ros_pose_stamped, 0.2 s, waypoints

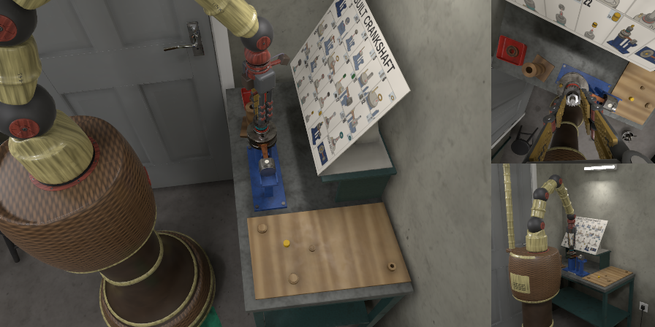R 587 -2 269, -1 0 -100, 16 -99 0, 32. Base. Camera 302 -709 1096, 17 55 -82, 92 -39 -7
pose: {position: {x: 0.5875, y: -0.0024, z: 0.2686}, orientation: {x: 0.997, y: 0.079, z: -0.003, w: 0.000}}
gripper: {position: 0.0317}
base: {forward: 0.0000, left: 0.0000, turn_left: 0.000}

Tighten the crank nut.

pose: {position: {x: 0.5882, y: -0.0013, z: 0.2678}, orientation: {x: 0.997, y: 0.079, z: -0.004, w: 0.001}}
gripper: {position: 0.0328}
